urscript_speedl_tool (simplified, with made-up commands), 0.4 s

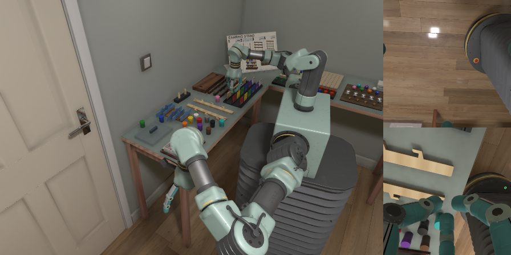R 235 799 1444, -1 100 -3, 64 -2 -77, 14, tips 0 -15 147, 13 7 147, -13 7 147. L -20 701 559, 0 100 0, 3 0 100, 142, tips 0 82 147, 71 -41 147, -71 -41 147. Base. Camera 966, -1 60 80, 100 2 0

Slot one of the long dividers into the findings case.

right: speedl(in_tool([-0.004, -0.010, -0.009, 0.01, 0.04, -0.11]), a=5)
right: rq_move(230)
right: set_thumb([0.000, 0.000, 0.000])
right: set_index([0.000, 0.000, 0.000])
right: set_middle([0.000, 0.000, 0.000])
left: speedl(in_tool([0.000, 0.000, 0.000, 0.00, 0.00, 0.00]), a=5)
left: rq_move(0)
left: set_thumb([0.000, 0.000, 0.000])
left: set_index([0.000, 0.000, 0.000])
left: set_middle([0.000, 0.000, 0.000])
set_base([0.000, 0.000, 0.000])
